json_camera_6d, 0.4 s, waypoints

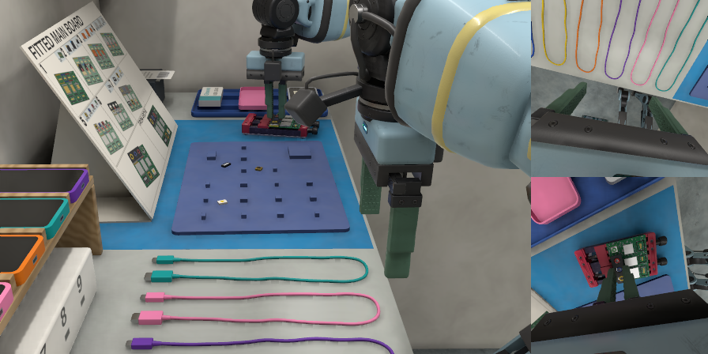R 22 -135 1220, 1 91 42, 98 6 -16, 13. L 114 52 573, 0 91 41, -4 -41 91, 110. Base. Camera 426, 0 -91 -41
{"right": {"position": [0.022, -0.135, 1.220], "rotation": [0.175, -0.415, 0.893, 0.984, 0.063, -0.164], "gripper": 0.013}, "left": {"position": [0.114, 0.052, 0.573], "rotation": [-0.999, 0.015, -0.034, -0.037, -0.413, 0.910], "gripper": 0.110}, "base": [0.000, 0.000, 0.000]}

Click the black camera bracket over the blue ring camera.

{"right": {"position": [0.022, -0.125, 1.224], "rotation": [0.175, -0.415, 0.893, 0.985, 0.063, -0.164], "gripper": 0.013}, "left": {"position": [0.114, 0.052, 0.573], "rotation": [-0.999, 0.016, -0.034, -0.037, -0.413, 0.910], "gripper": 0.110}, "base": [0.000, 0.000, 0.000]}
